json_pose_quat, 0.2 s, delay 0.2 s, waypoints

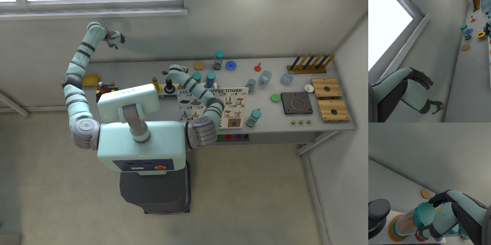R 543 -160 177, 0 0 -100, 87 -49 0, 52, tips 9 8 104, 20 72 106, 4 73 106. L 652 195 359, 0 0 -100, -83 56 0, 40, tips 13 -13 105, 18 -66 105, 4 -65 105. Base. Camera -308 -159 1419, 40 0 -92, -3 -100 -1
{"right": {"position": [0.543, -0.160, 0.177], "rotation": [0.001, -0.862, -0.507, -0.002], "gripper": 0.052, "thumb": [0.009, 0.008, 0.104], "index": [0.020, 0.072, 0.106], "middle": [0.004, 0.073, 0.106]}, "left": {"position": [0.652, 0.195, 0.359], "rotation": [0.000, -0.470, 0.883, 0.000], "gripper": 0.040, "thumb": [0.013, -0.013, 0.105], "index": [0.018, -0.066, 0.105], "middle": [0.004, -0.065, 0.105]}, "base": [0.000, 0.000, 0.000]}

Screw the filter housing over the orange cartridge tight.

{"right": {"position": [0.543, -0.160, 0.178], "rotation": [0.000, -0.866, -0.499, -0.002], "gripper": 0.054, "thumb": [0.009, 0.007, 0.104], "index": [0.019, 0.073, 0.106], "middle": [0.004, 0.074, 0.105]}, "left": {"position": [0.651, 0.195, 0.359], "rotation": [-0.001, -0.471, 0.882, -0.002], "index": [0.018, -0.066, 0.106]}}
